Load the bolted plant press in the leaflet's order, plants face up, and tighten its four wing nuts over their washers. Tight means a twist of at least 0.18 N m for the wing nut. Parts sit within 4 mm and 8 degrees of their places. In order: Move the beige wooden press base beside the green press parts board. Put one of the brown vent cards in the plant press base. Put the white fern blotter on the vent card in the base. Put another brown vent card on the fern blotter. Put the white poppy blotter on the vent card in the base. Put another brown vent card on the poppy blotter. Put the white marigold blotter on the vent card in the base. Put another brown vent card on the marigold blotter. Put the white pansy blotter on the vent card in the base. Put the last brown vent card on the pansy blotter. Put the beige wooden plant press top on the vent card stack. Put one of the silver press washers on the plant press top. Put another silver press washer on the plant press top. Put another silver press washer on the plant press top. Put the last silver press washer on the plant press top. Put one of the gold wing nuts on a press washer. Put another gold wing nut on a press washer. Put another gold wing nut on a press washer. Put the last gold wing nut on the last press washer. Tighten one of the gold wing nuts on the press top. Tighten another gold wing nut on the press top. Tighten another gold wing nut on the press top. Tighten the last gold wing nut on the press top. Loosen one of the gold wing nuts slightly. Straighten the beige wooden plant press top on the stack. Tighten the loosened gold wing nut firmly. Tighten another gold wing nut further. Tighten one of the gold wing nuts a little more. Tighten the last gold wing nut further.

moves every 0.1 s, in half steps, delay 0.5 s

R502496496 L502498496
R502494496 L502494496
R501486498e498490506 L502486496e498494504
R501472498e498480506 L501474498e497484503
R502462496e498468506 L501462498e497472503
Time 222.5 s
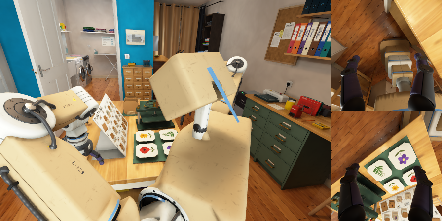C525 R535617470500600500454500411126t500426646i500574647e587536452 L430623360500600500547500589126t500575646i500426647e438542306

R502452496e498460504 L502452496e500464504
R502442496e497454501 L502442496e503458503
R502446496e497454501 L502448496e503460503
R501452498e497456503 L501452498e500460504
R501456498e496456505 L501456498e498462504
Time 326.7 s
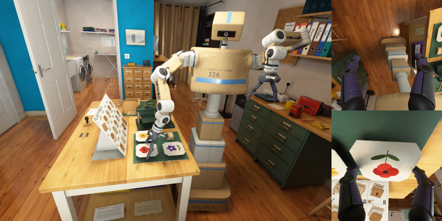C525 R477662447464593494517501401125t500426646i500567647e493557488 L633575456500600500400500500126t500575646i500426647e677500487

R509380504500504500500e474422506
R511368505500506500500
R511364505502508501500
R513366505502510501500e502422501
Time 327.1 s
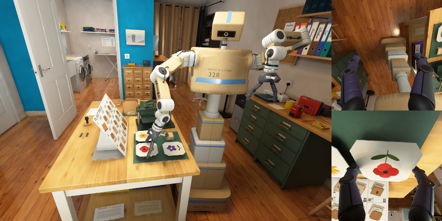C525 R477656447464593494516500401125t500426646i500567647e490553489 L633575456500600500400500500126t500575646i500426647e677500487

R514362503502510501500e516400498
R514366503502510501500e528388501
R511378505502510501500e535396504
R510390506502508501500e534414507
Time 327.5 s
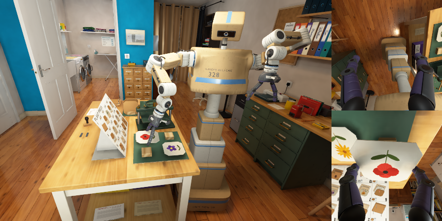C525 R479635448464593494513499401125t500426646i500567647e485541491 L633575456500600500400500500126t500575646i500426647e677500487

R508416506e528440505
R505450504502504501500e522468500
R503474503
hold
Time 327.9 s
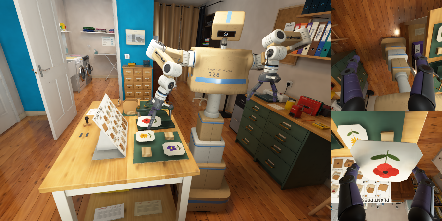C525 R481609448464593497508499400125t500426646i500567646e485522492 L633575456500600500400500500126t500575646i500426647e677499487

R503496503
hold
hold
B495501500
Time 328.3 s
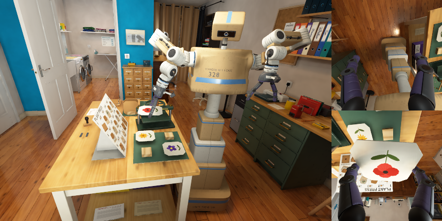C525 R482595448463593498504500400125t500426646i500567647e490509495 L633575456500600500400500500126t500575646i500426647e677500487

B487502501
B476504502
B466506502
B457507503
B449508503
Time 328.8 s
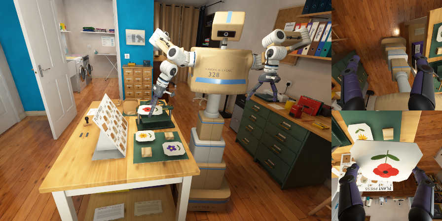C525 R482594448463593499504500400125t500426646i500567647e490508495 L633575456500600500400500500126t500575646i500426647e677500487

B440509504
B435510504
B431511505
B428512505
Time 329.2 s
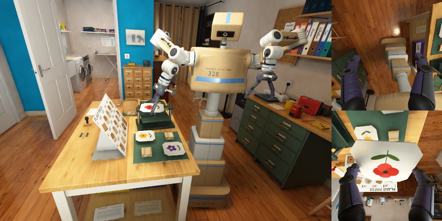C525 R484594459463593499504500400125t500426646i500567647e491508504 L635575468500600500400500499126t500575646i500426647e679499496

B428512505
B428512505
B430511504
B434510504
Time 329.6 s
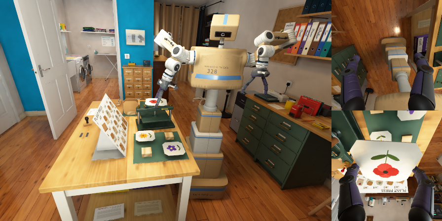C525 R489594482463593498505500400125t500426646i500567647e495508525 L639575492500600500400500498126t500575646i500426647e683499520

B440510504
B446509504
B455507503
B464506502
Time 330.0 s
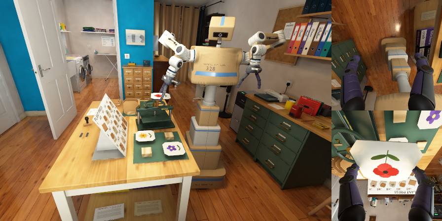C525 R495594509463593498507500400125t500426646i500567647e501508553 L645575522500600500400500497126t500575646i500426647e688500550

B473505502
B484503501
B492501500
B493499500
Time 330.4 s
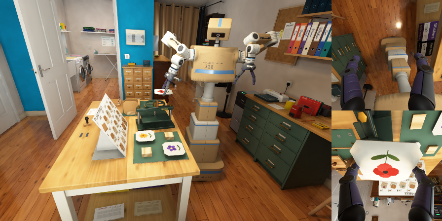C525 R499594532463593497508500400125t500426646i500567647e505508576 L649575547500600500400500496126t500575646i500426647e691500576

B487496501
B477494502
B467493502
B458491503
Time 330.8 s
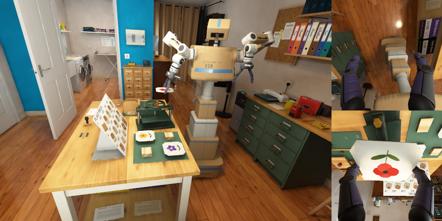C525 R501594542463593497508500400125t500426646i500567647e507508587 L651575556500600500400500495126t500575646i500426647e693500588

B451489503
B444488504
B438487504
B432485505
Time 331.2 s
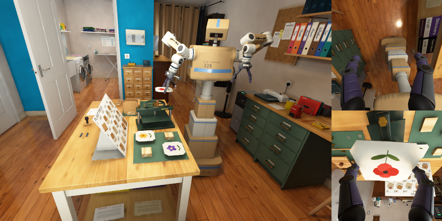C525 R499595547463593497509501400125t500426646i500567647e505508593 L649576562500600500400500495126t500575646i500426647e692499594

B431485504
B428485505
B427484505
B427484505
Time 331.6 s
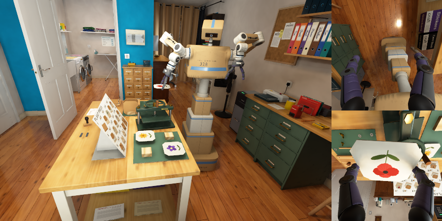C525 R494594567463593497509500400125t500426646i500567647e500508611 L644575584500600500400500494126t500575646i500426647e688499614

B430485504
B433486504
B438486504
B444488504
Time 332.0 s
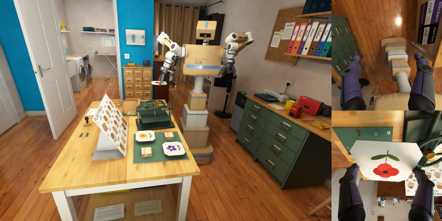C525 R488594594463593496511500401125t500426646i500567647e494508637 L638575613500600500400500493126t500575646i500426647e681499642

B452490503
B459491503
B468493502
B477495501
